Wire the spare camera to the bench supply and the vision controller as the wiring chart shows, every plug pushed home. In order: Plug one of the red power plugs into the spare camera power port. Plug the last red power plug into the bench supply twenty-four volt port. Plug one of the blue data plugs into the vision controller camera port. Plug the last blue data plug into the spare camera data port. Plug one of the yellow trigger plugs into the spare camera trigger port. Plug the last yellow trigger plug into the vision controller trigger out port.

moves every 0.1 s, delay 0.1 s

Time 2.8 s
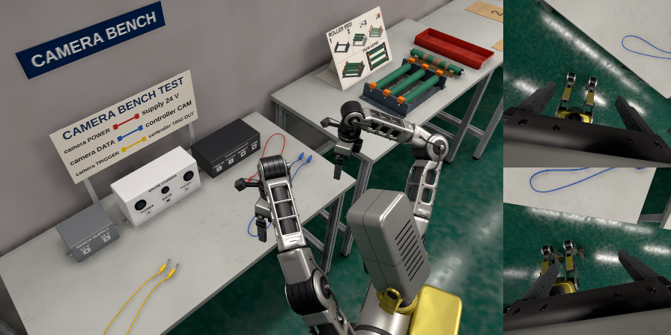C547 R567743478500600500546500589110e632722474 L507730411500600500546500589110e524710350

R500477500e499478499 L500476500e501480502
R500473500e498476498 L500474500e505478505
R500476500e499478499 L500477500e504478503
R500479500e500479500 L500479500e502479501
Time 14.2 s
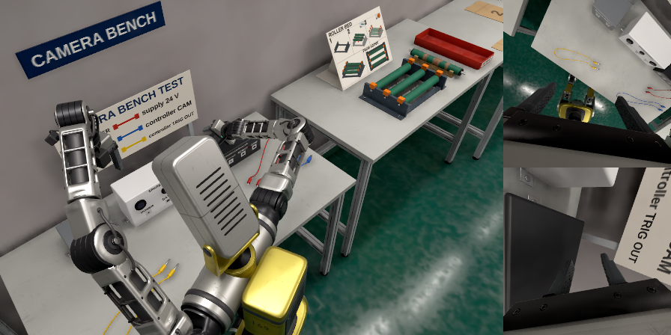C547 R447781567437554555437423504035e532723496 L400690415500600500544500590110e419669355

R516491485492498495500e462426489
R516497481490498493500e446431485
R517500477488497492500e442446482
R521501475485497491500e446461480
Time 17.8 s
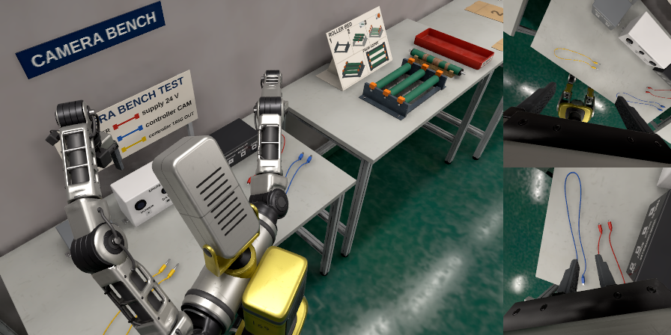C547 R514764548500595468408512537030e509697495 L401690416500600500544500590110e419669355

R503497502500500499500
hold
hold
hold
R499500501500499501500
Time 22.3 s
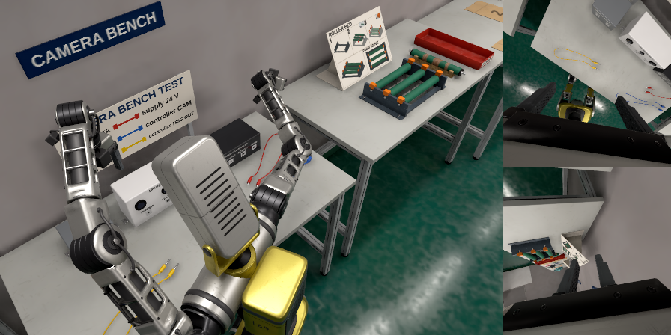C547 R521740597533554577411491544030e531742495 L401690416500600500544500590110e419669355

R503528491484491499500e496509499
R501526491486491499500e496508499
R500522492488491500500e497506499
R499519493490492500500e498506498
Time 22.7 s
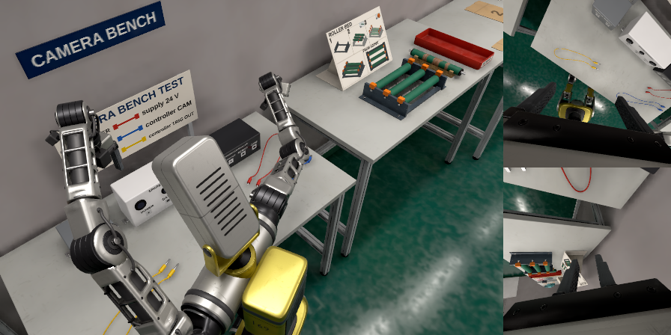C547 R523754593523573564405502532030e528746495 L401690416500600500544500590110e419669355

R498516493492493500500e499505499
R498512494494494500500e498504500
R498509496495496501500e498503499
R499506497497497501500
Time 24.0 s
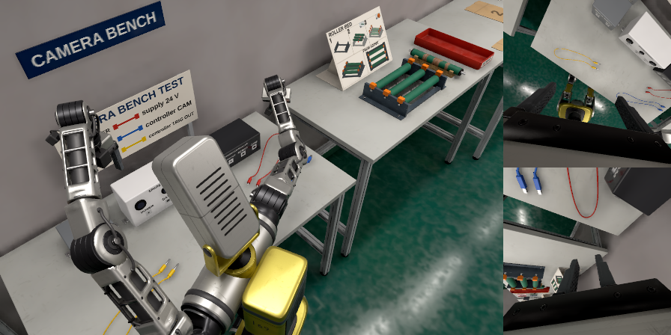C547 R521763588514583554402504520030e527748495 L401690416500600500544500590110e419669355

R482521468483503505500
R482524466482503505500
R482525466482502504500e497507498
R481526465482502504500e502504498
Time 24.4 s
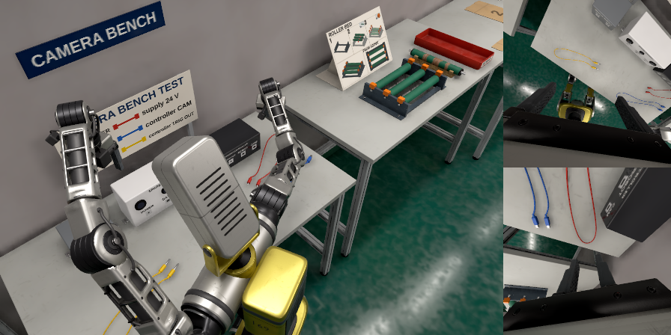C547 R513771576509593534403501523030e526751495 L401690416500600500544500590110e419669355

R481527465482502505500e506503497
R481528465482503505500e507502497
R481529465482503505500e508500498
R481530465482503505500e508500498
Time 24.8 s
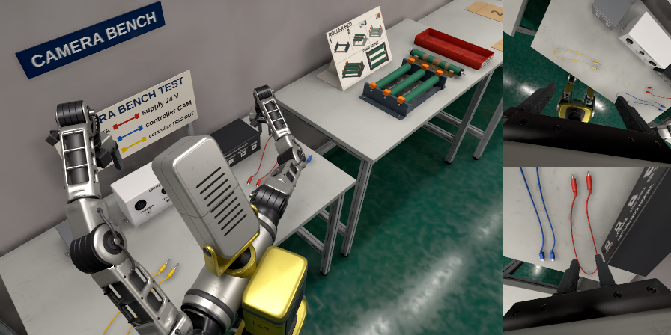C547 R504782562503600509403500526030e527753493 L401690416500600500544500590110e419669355

R481532465482502505500e506501498
R481534466482502505500e504500499
R481535466482503505500e502500500
R482535466482503505500e500502499
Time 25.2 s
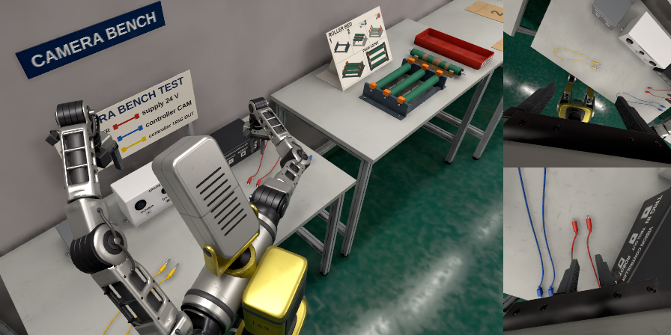C547 R495796547495599484404500529030e530753492 L401690416500600500544500590110e419669355

R484532469484503505500e498505499
R487525477488502504500e495508499
R491516486492501502500
R496507494
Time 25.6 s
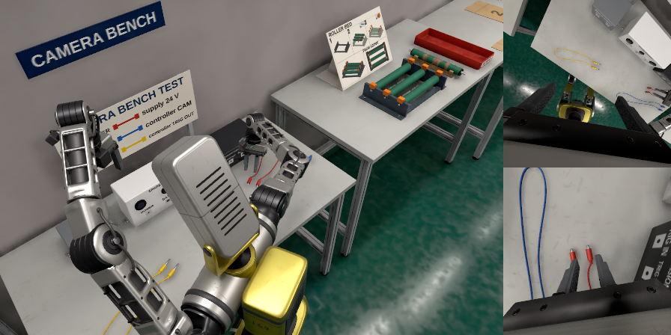C547 R488810534487591461405500533030e528756492 L401690416500600500544500590110e419669355

hold
hold
hold
R500508500500501500500
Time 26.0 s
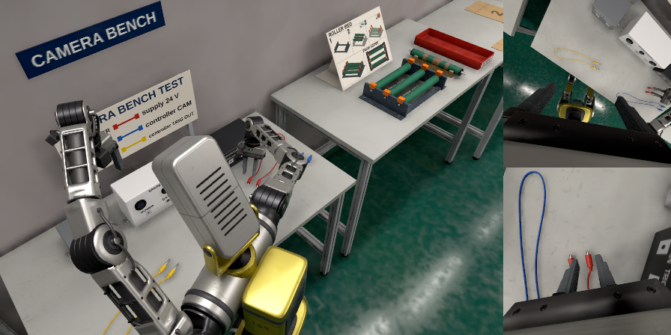C547 R487811533486590460406500533030e528757492 L401690416500600500544500590110e419669355

R500516500
R500519501
R500517501
R500516500
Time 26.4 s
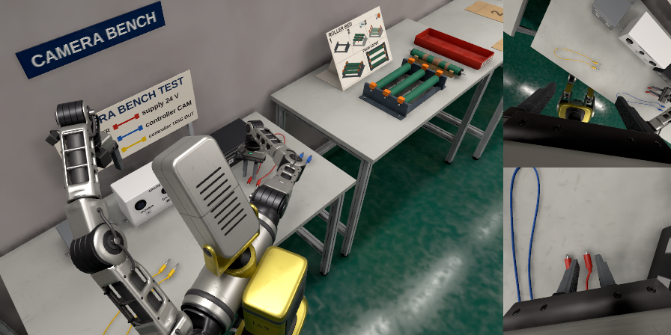C547 R487817534486590460406500534030e526759491 L401690416500600500544500590110e419669355

R501513500
R500508500
R500503500
hold
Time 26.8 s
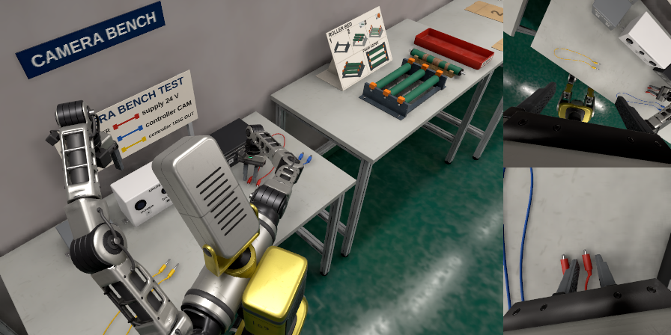C547 R487822533486590460406500534030e525761491 L401690416500600500544500590110e419669355

hold
R500499500500500500470
hold
R500500500
hold
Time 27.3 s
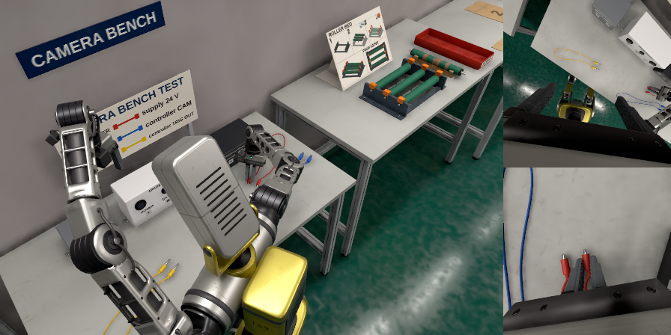C547 R487822533486590460406500534012e525761491 L401690416500600500544500590110e419669355

hold
hold
R498488499500501500500
R495477497500503500500
R487477491500509500500
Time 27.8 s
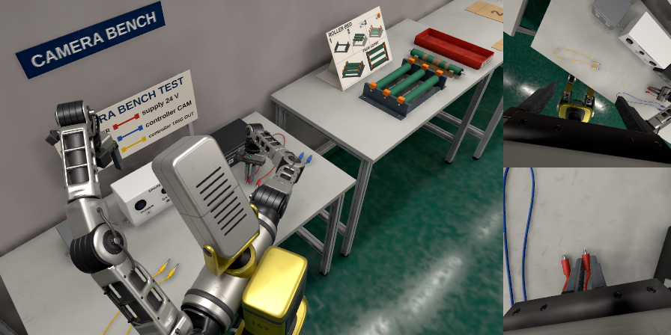C547 R486817533485591460406500535013e527759491 L401690416500600500544500590110e419669355

R477485484500515501500
R472490480500518500500
R471492480500519500500
R471493480499519501500
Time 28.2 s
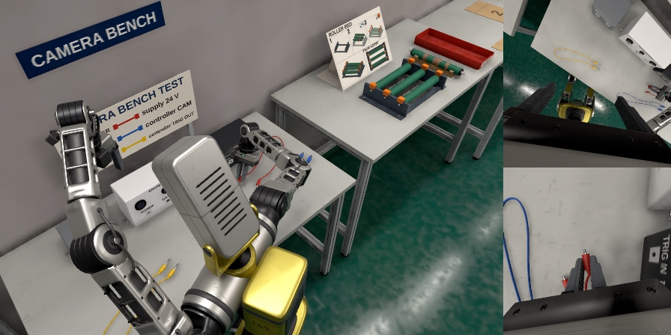C547 R477812527477591465416500554013e531761488 L401690416500600500544500590110e419669355

R472493480499519501500
R472494480500519500500
R471494481500519500500
R471495481500519500500
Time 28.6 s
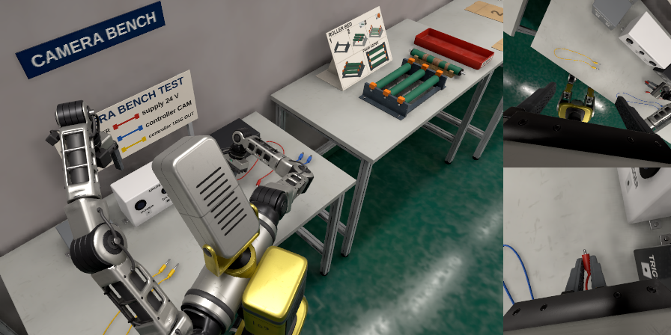C547 R462809518467591474437500578013e533767484 L401690416500600500544500590110e419669355

R472496481499519501500
R472496481499519501500
R472497481500519500500
R472498481500518500500
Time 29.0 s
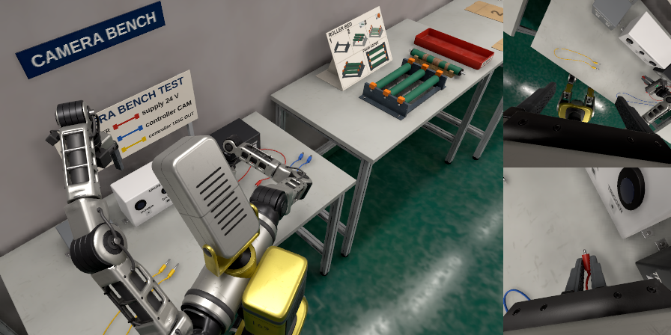C547 R450807511461591484461500592013e531772481 L401690416500600500544500590110e419669355

R473498481500518500500
R473498481500519500500
R473498482500519501500
R473499481499519501500
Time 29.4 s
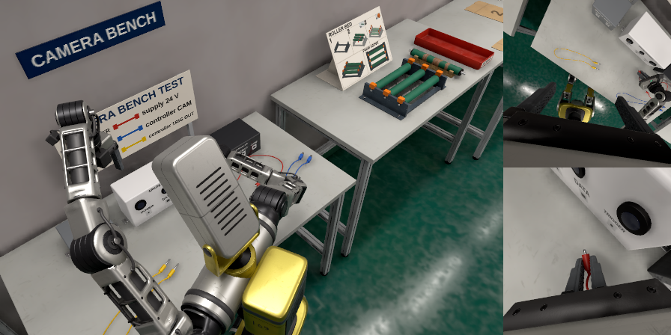C547 R438807503458591495487499599013e525776479 L401690416500600500544500590110e419669355

R473499481499519500500
R473499481500519500500
R473499481500519500500
R473501481500518500500
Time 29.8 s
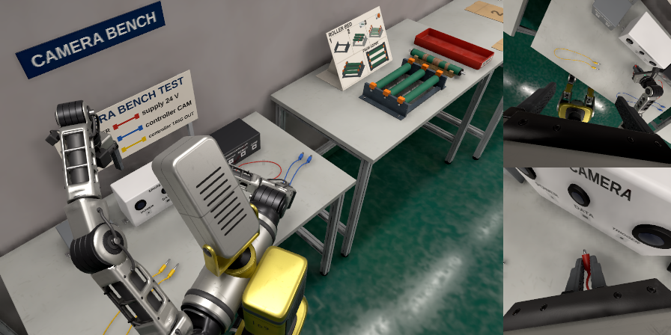C547 R426806495458590507516500599013e515782477 L401690416500600500544500590110e419669355

R474502482500518500500
R474502482500519500500
R474502481500519500500
R474503481500519501500
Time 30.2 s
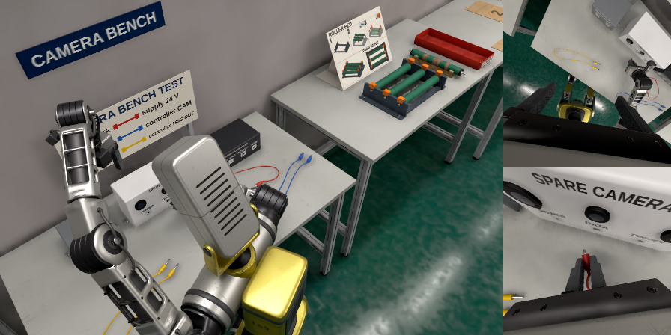C547 R416807489461591517539500592013e505786474 L401690416500600500544500590110e419669355

R474504481500518501500
R474504481500518500500
R475504481500518500500
R475506485500517500500
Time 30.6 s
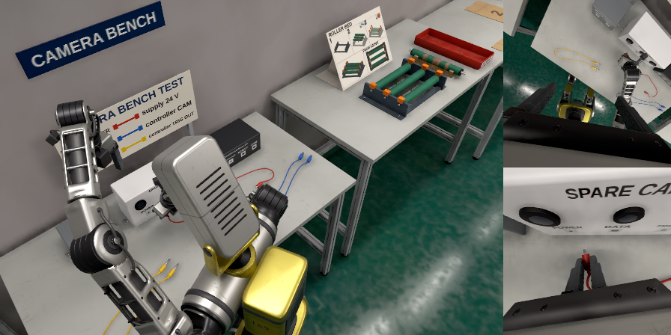C547 R403809481468590528565500576013e486790464 L401690416500600500544500590110e419669355

R475508491500515500500
R479510499500510500500
R484510505
R492506506500501501500
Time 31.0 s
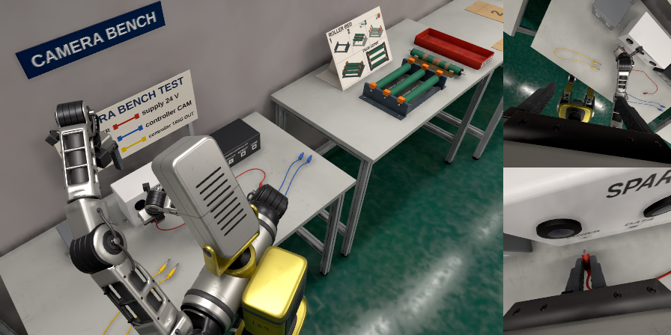C547 R394812479473591533576499565013e477789460 L401690416500600500544500590110e419669355

R497502502
R500500500500500500500
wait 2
R500500502
R499501505
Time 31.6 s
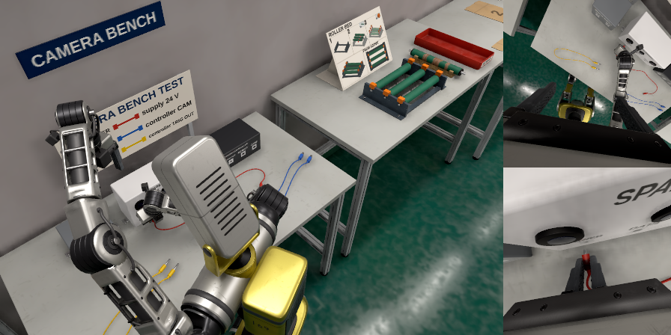C547 R393813480472590533576500565013e476789460 L401690416500600500544500590110e419669355

R499501506
R498500506
R498500505
R497500505
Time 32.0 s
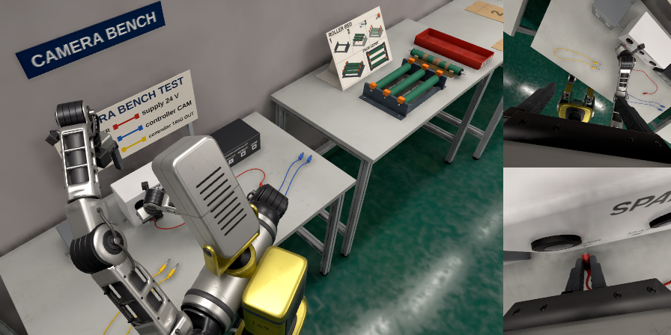C547 R393813483472590533576500565013e476788460 L401690416500600500544500590110e419669355

R497500505
R496500505
R495501504
R495501505
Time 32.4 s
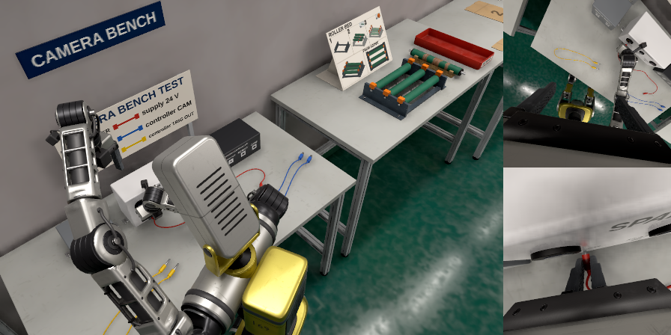C547 R392813484473591533576500565013e475787461 L401690416500600500544500590110e419669355

R494501506
R493501507
R492501507
R494501506
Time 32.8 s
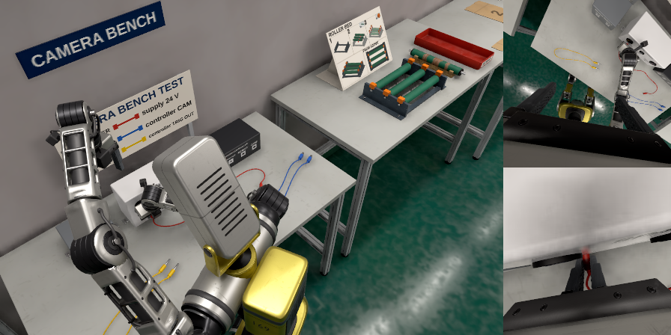C547 R391813486474591532576499565013e473786461 L401690415500600500544500590110e419669355

hold
hold
R497501502
R500501499
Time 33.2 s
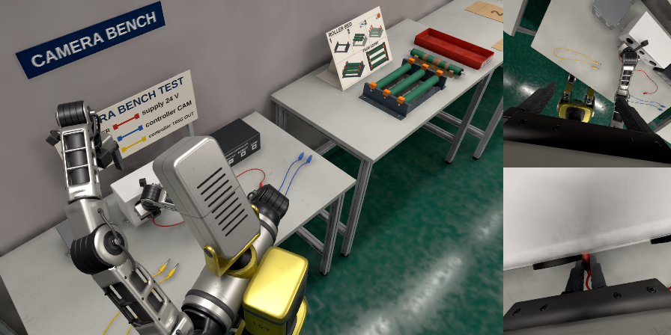C547 R391813486474591532576499565013e473786461 L401689415500600500544500590110e419669355

R501501498
hold
hold
hold
R501501499499500499517
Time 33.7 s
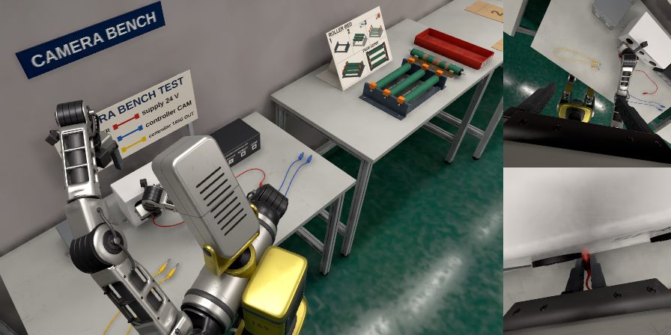C547 R391813486472590533576500565013e474787461 L401690416500600500544500590110e419669355

hold
hold
hold
R500498499
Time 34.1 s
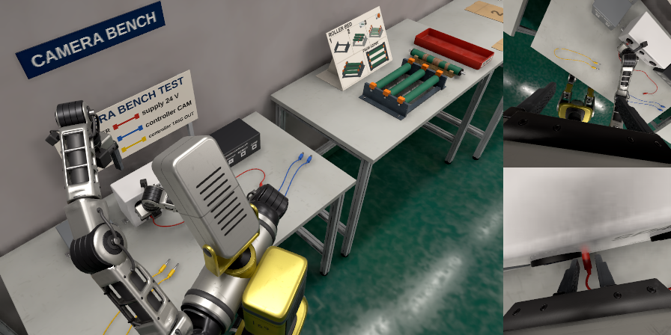C547 R391814485473591532576500565030e474787461 L401690416500600500544500590110e419669355

R503489496
R508479494500498500500
R517478498500492500500
R525483505500486500500
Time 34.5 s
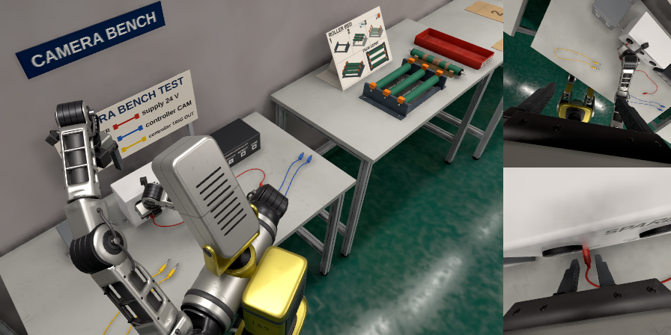C547 R393808483472591532574500567030e474787461 L401690416500600500544500590110e419669355

R528490510500483500500
R527495511500481500500
R526497512500481500500
R526498513500481500500
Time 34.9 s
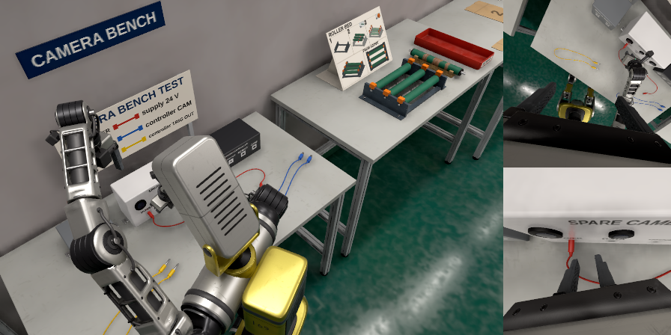C547 R405804487464590524555500584030e486787468 L401690416500600500544500590110e419669355

R527498513500482500500
R526498512500482500500
R526498512500481499500
R527499512500481499500
